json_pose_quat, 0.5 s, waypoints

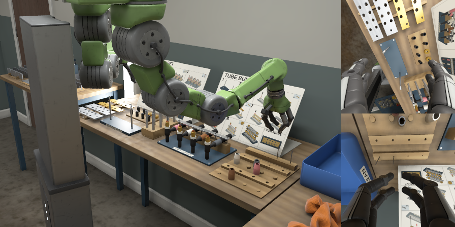R 687 -109 1006, 32 10 -94, -29 96 1, 16, tips 18 -16 147, 18 16 146, -18 16 146, -18 -15 146. L 302 588 1069, 0 0 -100, 100 -9 0, 126, tips 18 74 147, 18 -74 147, -18 -74 147, -18 74 147. Base. Camera -263 -995 1529, 44 82 -35, 88 -48 0
{"right": {"position": [0.687, -0.109, 1.006], "rotation": [0.167, -0.144, 0.975, 0.028], "gripper": 0.016, "thumb": [0.018, -0.016, 0.147], "index": [0.018, 0.016, 0.146], "middle": [-0.018, 0.016, 0.146], "ring": [-0.018, -0.015, 0.146]}, "left": {"position": [0.302, 0.588, 1.069], "rotation": [0.001, -0.738, -0.675, 0.000], "gripper": 0.126, "thumb": [0.018, 0.074, 0.147], "index": [0.018, -0.074, 0.147], "middle": [-0.018, -0.074, 0.147], "ring": [-0.018, 0.074, 0.147]}, "base": [0.000, 0.000, 0.000]}

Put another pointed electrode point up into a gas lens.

{"right": {"position": [0.698, -0.121, 0.963], "rotation": [0.171, -0.144, 0.974, 0.026], "index": [0.018, 0.016, 0.147]}, "left": {"position": [0.302, 0.588, 1.068]}}
